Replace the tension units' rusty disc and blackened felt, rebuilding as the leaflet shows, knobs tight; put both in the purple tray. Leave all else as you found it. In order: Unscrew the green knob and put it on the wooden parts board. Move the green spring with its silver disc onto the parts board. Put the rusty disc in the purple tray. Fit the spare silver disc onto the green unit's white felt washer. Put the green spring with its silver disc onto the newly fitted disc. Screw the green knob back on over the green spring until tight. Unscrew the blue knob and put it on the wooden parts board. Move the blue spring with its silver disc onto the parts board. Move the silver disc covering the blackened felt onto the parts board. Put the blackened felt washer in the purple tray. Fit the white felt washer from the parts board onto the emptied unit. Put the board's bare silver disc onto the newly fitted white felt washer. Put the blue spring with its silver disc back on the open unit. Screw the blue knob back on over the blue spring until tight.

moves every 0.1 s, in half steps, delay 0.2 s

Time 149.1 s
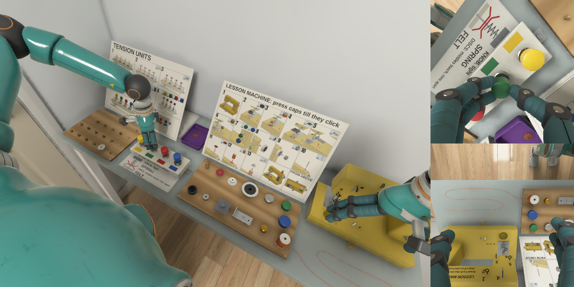C549 R586602284500600500411500545126t500425646i512574647m488574647e572560213 L451645376500600500489500599016t500517645i512484647m488485646e382556375

L498498499500606500500e496506502
L498498499501606498500
L497498500501606498500e497502500
L497498500500608500500
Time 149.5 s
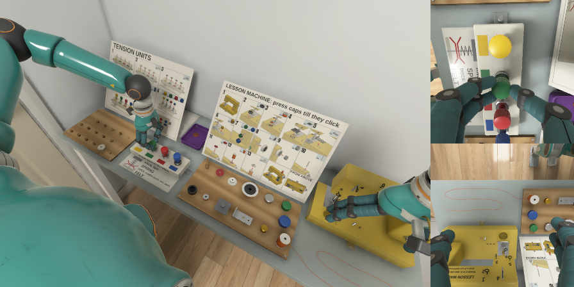C549 R586602284500600500411500545126t500425646i512574647m488574647e572560213 L451646375500600499564500577015t500517645i512484646m488486646e382558375

L497498500502606501500
L497498500501606498500e496502499
L497498500500606500500
L499498502500606500500
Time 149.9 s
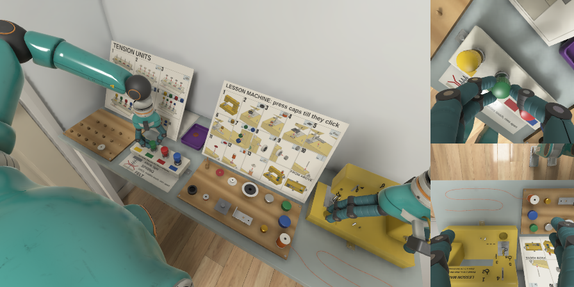C549 R586602284500600500411500545126t500425646i512574647m488574647e572560213 L451646375500600500600500509015t500517645i512484646m488486646e381559376

L498498503500606500500
L498498503501606498500e496502499
L499498502501606498500
L499498502500604500500
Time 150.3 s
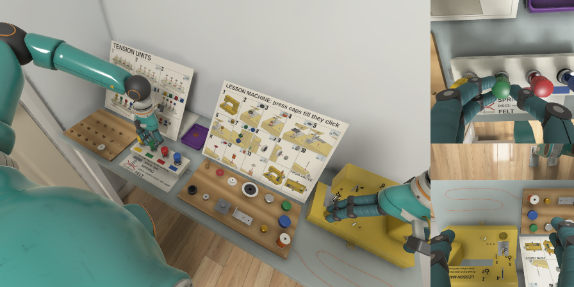C549 R586602284500600500411500545126t500425646i512574647m488574647e572560213 L451646375500600500576500435015t500517645i512484646m488486646e381561376

L499498502500606500500
L500498503500608500500e497502500
L500498503500606500500
L500498503500606500500
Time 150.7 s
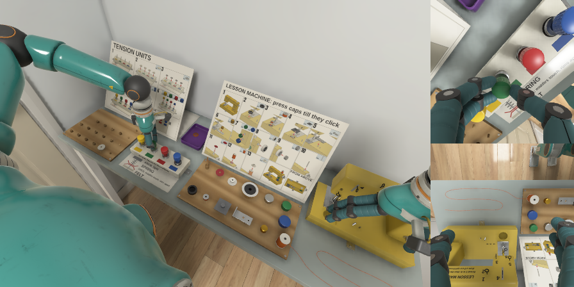C549 R586602284500600500411500545126t500425646i512574647m488574647e572560213 L451646375500600500507500400015t500517645i512484646m488486646e380562376

L500498503500606500500e497502500
L502498501500606500500
L502498501500602500500
L500498500500582500500
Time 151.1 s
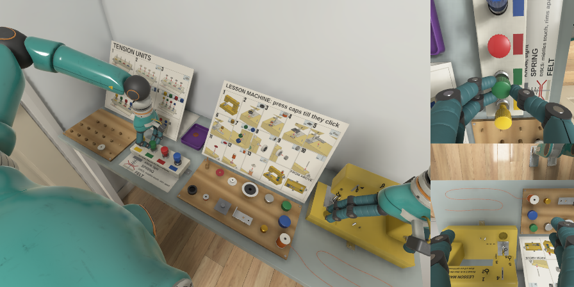C549 R586602284500600500411500545126t500425646i512574647m488574647e572560213 L451646375500600500435500424015t500517645i512484646m488487646e379563376

L500498500500554500500e498496499
L500498500500528500500
hold
Lm500515493
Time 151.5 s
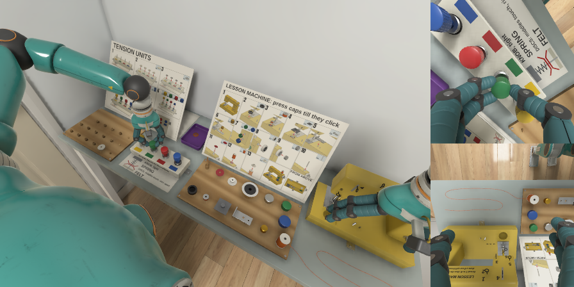C549 R586602284500600500411500545126t500425646i512574647m488574647e572560213 L451646376500600500404500474015t500517645i512484646m488487646e379564376

L501496498500502500500
hold
hold
L502498497500498500500t500481492i500516494m500511496
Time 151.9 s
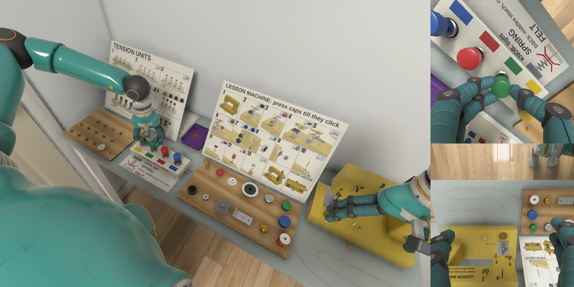C549 R586602284500600500411500545126t500425646i512574647m488574647e572560213 L451646376500600500402500478014t500517645i512484647m488488646e379564376

L502498497500494500500t500493498i500506499m500504499
L501498498500484500500t500501500i500499500m500499500
L501500498499470502500t500502500i500498500m500498500
L500500497499438502500t500502499i500497499m500497499
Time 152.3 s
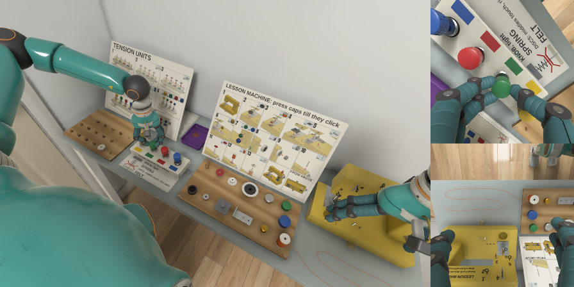C549 R586602284500600500411500545126t500425646i512574647m488574647e572560213 L451646376501600500403501475016t500518646i512483647m488487646e379564376

L500500497500410500500t500503499i500496499m500496499e506494499
L501500498500398500500i500497500
L500500500500400500500
L500498500500420500500t500499500
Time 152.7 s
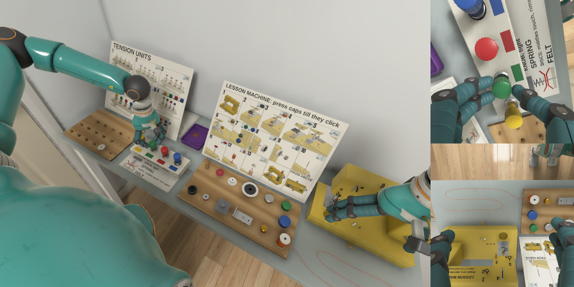C549 R586602284500600500411500545126t500425646i512574647m488574647e572560213 L451646375500600500428500430024t500522645i512480646m488483646e379563376

L498500499500448500500t500499500m500498501
L500500500500474500500t500500501m500497501
Lt500501500
Lt500501500
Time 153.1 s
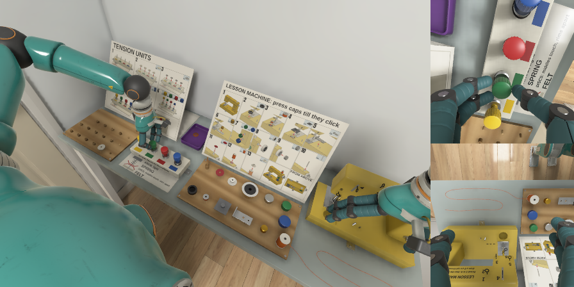C549 R586602284500600500411500545126t500425646i512574647m488574647e572561213 L451646375501600500472500404025t500522645i512478647m488481646e379563376

hold
Lt500496500i500504500m500504500
Li500505500
L500500500500504500500t500496500i500505500m500504500
L500500500500510500500t500501500i500505500m500504500e506496499
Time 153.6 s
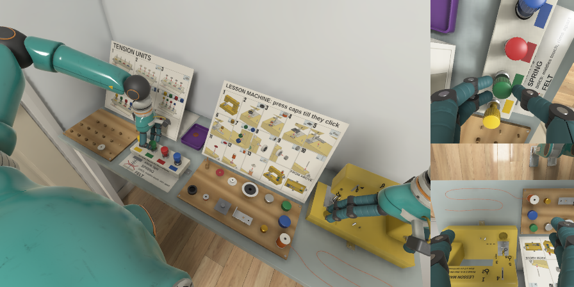C549 R586602284500600500411500545126t500425646i512574647m488574647e572561213 L451646375501600500473500404024t500521645i512480647m488481646e379563376

L500500500500520500500i500505500m500504500e501492498
L500500500500538500500i500501500m500505500
L498502499500556500500t500494498i500504498m500503499
L498500499500572500500t500484494i500512495m500509496
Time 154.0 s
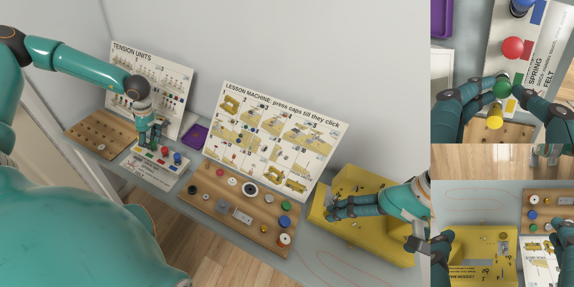C549 R586602284500600500411500545126t500425646i512574647m488574647e572560213 L451645375501600500462500407020t500522646i512484647m488485647e380562376

L500500500500580500500t500476490i500519492m500516493
L500500500500582500500m500515493e500498500
L503498500500580500500t500479490i500520491m500515493
L502498497500564500500t500478489i500522490m500515493
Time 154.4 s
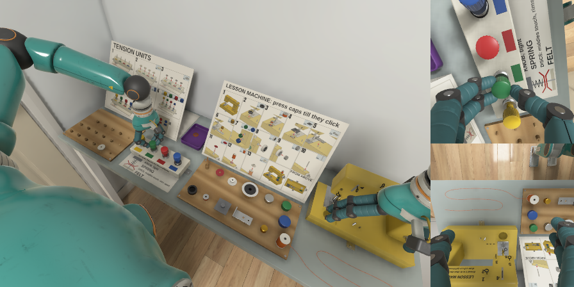C549 R586602284500600500411500545126t500425646i512574647m488574647e572560213 L450646376500600500420500440015t500517645i512484647m488488646e379564376

L502496494500542500500m500512495
L502496494500524500500i500523490m500510495
hold
hold
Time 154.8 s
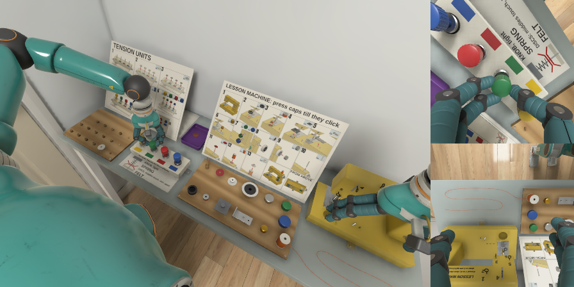C549 R586602284500600500411500545126t500425646i512574647m488574647e572560213 L450646376500600500403500476012t500517644i512483647m488492644e379564376

Lt500483493i500518493m500506497
L501494491t500494498i500507498m500502499
Lt500501500i500499500m500499500
L501490491t500502500i500498500m500498500
L503480492t500503500i500498500m500497500
L506470492t500504500i500497500m500497500
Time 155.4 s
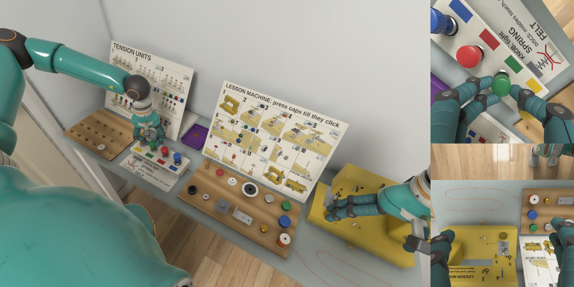C549 R586602284500600500411500545126t500425646i512574647m488574647e572560213 L450646376500600500402500478015t500518645i512481647m488491645e379564376

L511468488500502500500t500506500m500491500
L523472485500504500500t500503500m500490501
L545480476500506500500i500499499
L563486464500506500500m500496501e566492508
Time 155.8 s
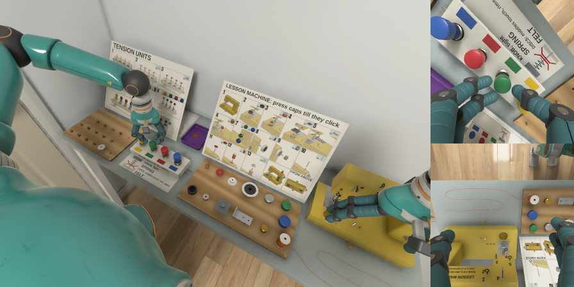C549 R586602283500600500411500545126t500425646i512574647m488574647e572560213 L452641375500600500402500479024t500523645i512478647m488486645e379562376

L575494458500504500500e579494507
L575502458500504500500e581496504
L563512464500506500500m500499500
L546518474500506500500
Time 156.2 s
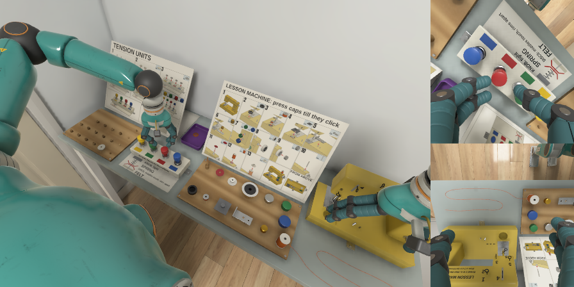C549 R586602284500600500411500545126t500425646i512574647m488574647e572560213 L464638368500600500401500483030t500524645i512477646m488478646e391560377

L526524484
L509528494500502500500
L501524498
L500518500
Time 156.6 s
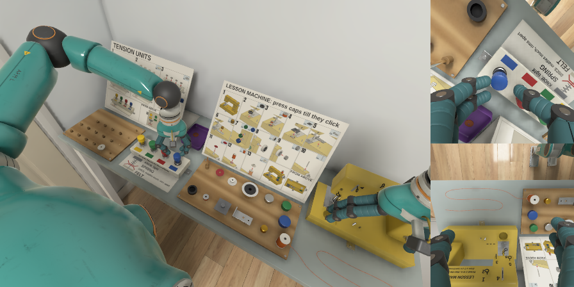C549 R586602284500600500411500545126t500425646i512574647m488574647e572560213 L474641361500600500401500487030t500524645i512477646m488477646e404562378

L500510500
hold
hold
L502500501t500497500i500503500m500504500
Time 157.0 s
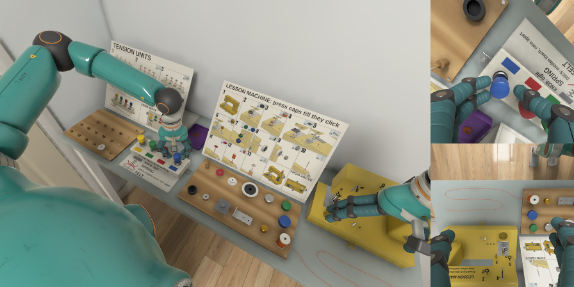C549 R586602284500600500411500545126t500425646i512574647m488574647e572560213 L475645361500600500401500487030t500524645i512477646m488477646e405565378

Lt500496500i500504500
Li500504500m500504500
L500500500500498500500t500496500i500504500m500504500
L500500500500490500500i500504500m500504500
L500500500500482500500t500496500i500504500m500504500
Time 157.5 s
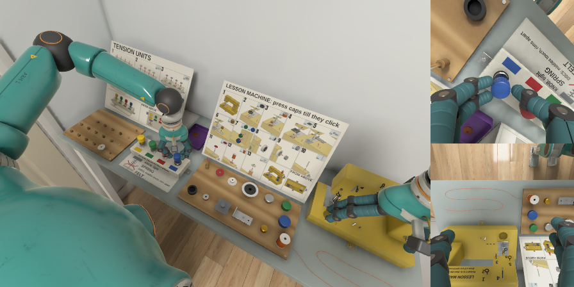C549 R586602284500600500411500545126t500425646i512574647m488574647e572560213 L475645361500600500401500487023t500521645i512480646m488480646e405565378

L500500500500462500500t500497499i500503499m500503499
L500500500500442500500t500486494i500510496m500511496e498492499
L501500498500418500500t500477488i500518492m500518492
L501500498500400500500t500474487i500520491m500521491
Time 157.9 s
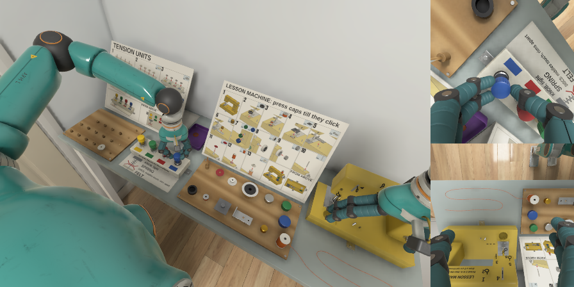C549 R586602284500600500411500545126t500425646i512574647m488574647e572560213 L475645361500600500404500471019t500519645i512482647m488483647e405565378

L503500500501392498500i500520491e500486497
L503498500501388498500
L503498500500390500500i500520492
L503498500500390500500e505488496
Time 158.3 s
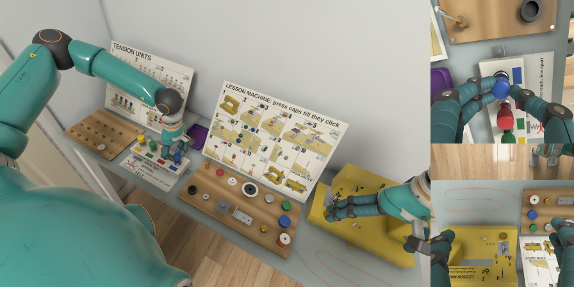C549 R586602284500600500411500545126t500425646i512574647m488574647e572560213 L475646361500600500445500417015t500517644i512484646m488485646e406563378

L503498500500388500500
L503498502500390500500e506484495
Re502504501 L503498502500390500500
L503498502500390500500
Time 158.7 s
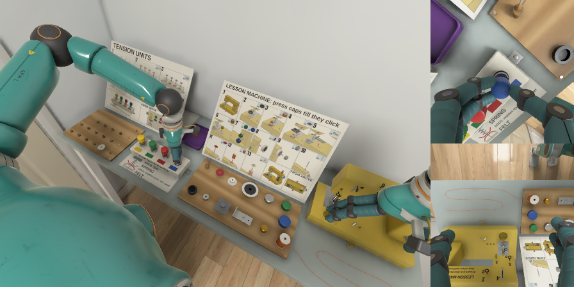C549 R586602284500600500411500545126t500425646i512574647m488574647e572560213 L475646361500600500524500403015t500517644i512484646m488485646e407560377

L502498504500390500500
L502498504500390500500e507482493
L500498503500390500500
L500498503500390500500
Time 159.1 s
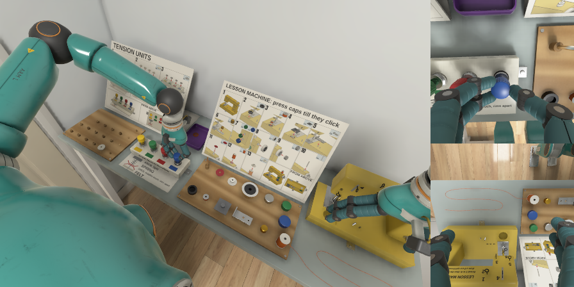C549 R586602284500600500411500545126t500425646i512574647m488574647e572561213 L476646361500600500588500452015t500517644i512484646m488485646e408558376

L499498504500388500500
L499498504500390500500e505484494
L498498503502390501500
L499498502500390500500
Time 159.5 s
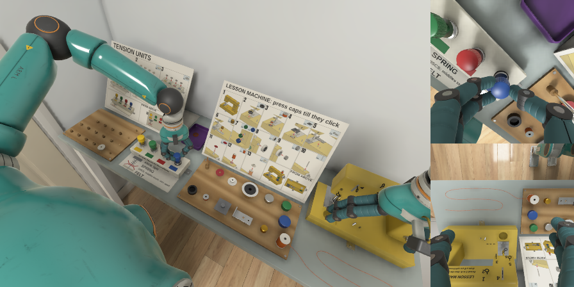C549 R586602284500600500411500545126t500425646i512574647m488574647e572561213 L476646361501600500595500532015t500517644i512484646m488485646e409555375

L499498502500390500500e508482489
L499498502500390500500
L497498500500388500500
L497498500500388500500e508478489
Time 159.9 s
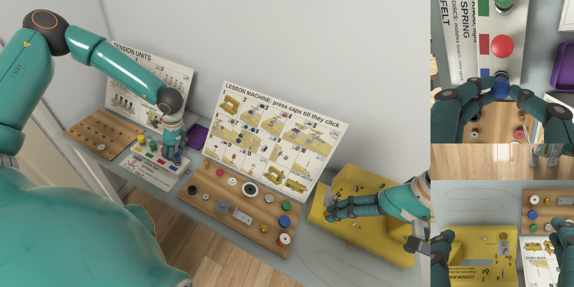C549 R586602284500600500411500545126t500425646i512574647m488574647e572561213 L476646362501600500541500591015t500516644i512483646m488485646e410551373

L497498500499390502500
L498498499500394500500
L498498499500418500500
L498498499500446500500e507484490
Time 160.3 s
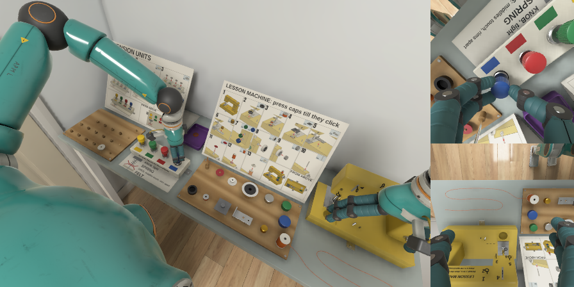C549 R586602284500600500411500545126t500425646i512574647m488574647e572560213 L475646362500600500461500592015t500516644i512483646m488485646e412547371

L500498500500472500500t500478489i500519492m500518492
L501498498500490500500t500483493i500515494m500513495
hold
hold
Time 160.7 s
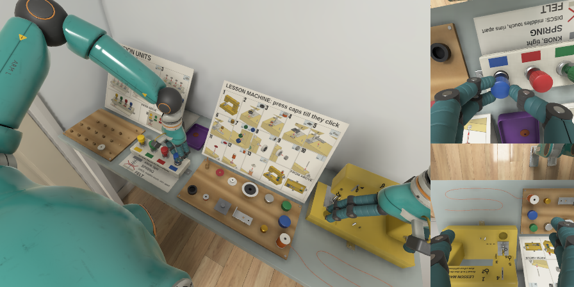C549 R586602284500600500411500545126t500425646i512574647m488574647e572560213 L475646362500600500425500566015t500516644i512483646m488485646e414544369

L500498500500502500500t500491497i500508498m500507498
L500498500500506500500t500499500i500500501m500501500
L500498500500516500500t500501500i500499500m500499500
L500500500500532500500t500502499i500498499m500497499
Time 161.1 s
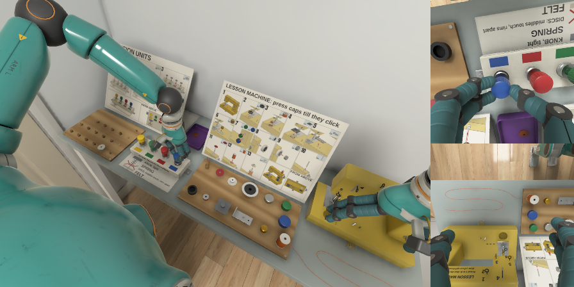C549 R586602284500600500411500545126t500425646i512574647m488574647e572560213 L475645362500600500425500566016t500517645i512483646m488485646e414544369

L500500500500562500500i500498499
L500500500500592500500m500498500
L500500500500604500500t500501500
L502500501500606500500e494516508
